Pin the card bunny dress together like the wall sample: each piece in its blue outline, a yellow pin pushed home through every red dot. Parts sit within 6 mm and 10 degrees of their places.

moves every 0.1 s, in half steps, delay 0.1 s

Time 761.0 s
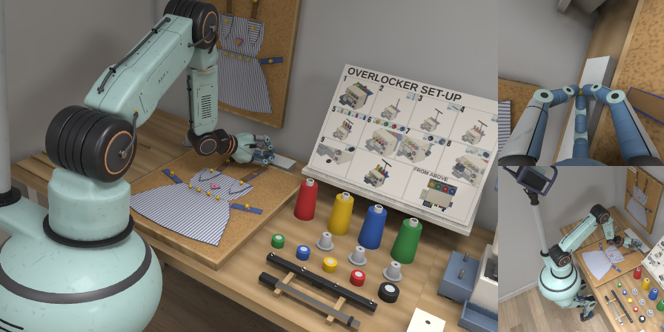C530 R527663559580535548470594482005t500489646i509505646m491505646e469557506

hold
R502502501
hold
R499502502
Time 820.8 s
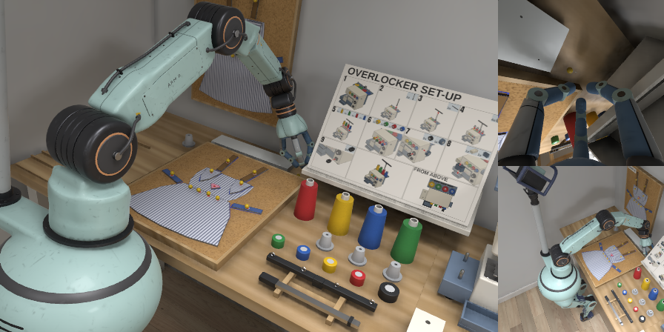C530 R551659542538589477579455458020t500483647i515509647m484509646e484557497

R500504503503490515500
R500504503503488515500
R498504503503488512500
R498504503503490512500
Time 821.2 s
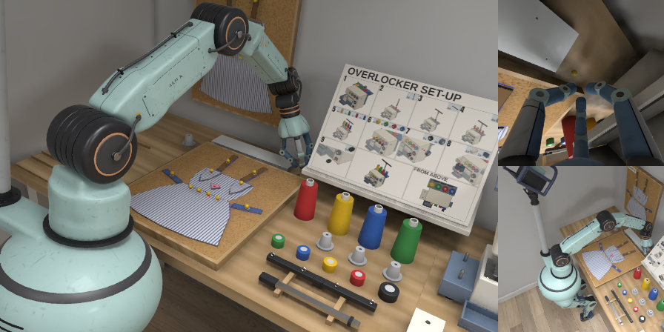C530 R550660543530594482586465464017t500483647i515508647m485508646e486557496

R499504504505490514500
R499504504505488514500
R499504504505488514500
R498504503505488514500
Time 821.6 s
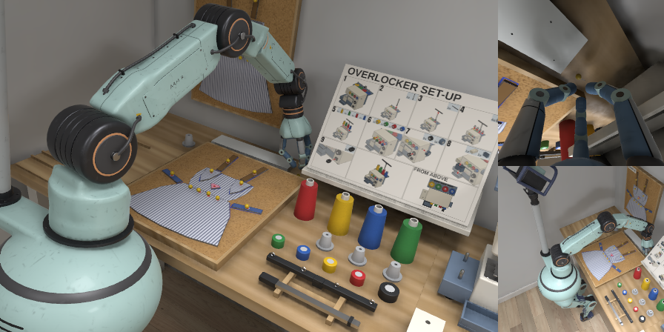C530 R550661544522597487592475471017t500483647i515508647m485508646e488557494

R498504503506488512500
R498504503506488512500
R499504504503490512500
R499504504505488514500
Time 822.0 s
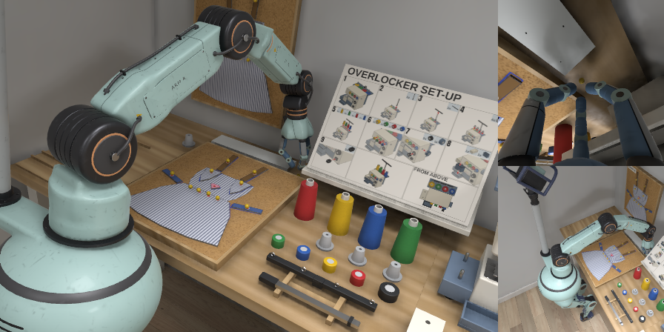C530 R549662545514599492596484478017t500483647i515508647m485508646e490558493

R498504503506488512500
R499504502507490510500
R500504503505492509500
R500502503504494505500
